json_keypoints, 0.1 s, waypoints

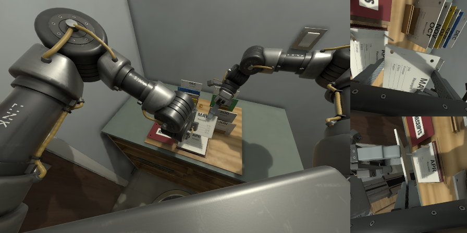R 429 -233 191, -43 60 -67, 61 -35 -71, 3. L 431 -151 167, 54 -47 -70, 62 -35 70, 104. Base. Camera 125 -14 611, 62 -11 -78, -18 -98 0
{"right": {"points": [481.1, -304.6, 272.2, 422.2, -228.6, 199.5, 436.3, -236.8, 183.2]}, "left": {"points": [367.0, -94.6, 250.9, 469.5, -172.7, 210.4, 393.2, -128.9, 122.9]}, "base": [0.0, 0.0, 0.000]}

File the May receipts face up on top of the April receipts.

{"right": {"points": [481.3, -304.9, 272.8, 417.4, -226.0, 205.8, 441.9, -240.2, 177.6]}, "left": {"points": [366.5, -93.4, 250.1, 465.8, -170.4, 206.9, 396.2, -130.2, 125.9]}, "base": [0.0, 0.0, 0.001]}
